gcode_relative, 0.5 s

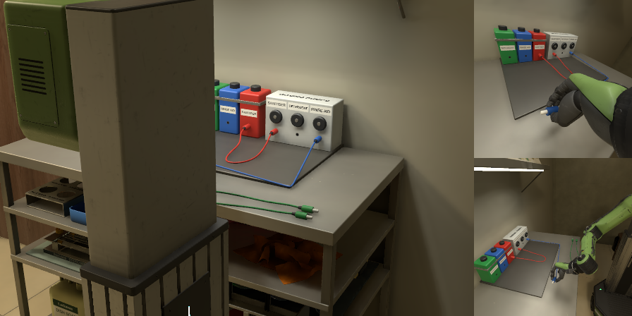R 395 -588 77, 26 -32 -91, -72 -69 4, 9, tips 6 38 122, 23 57 125, 7 68 127, -10 43 56. Base. Camera -711 709 654, 50 -80 -35, -85 -53 0

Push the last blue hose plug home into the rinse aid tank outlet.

G91 G1 X-4.8 Y0.0 Z1.6 A-0.2 B0.0 C0.0 S0.0
M100 (thumb) -2.4 6.1 -3.9
M100 (index) 0.0 -1.2 -0.4
M100 (middle) -0.2 -0.5 -0.9
M100 (base) 25.2 -0.1 -1.0
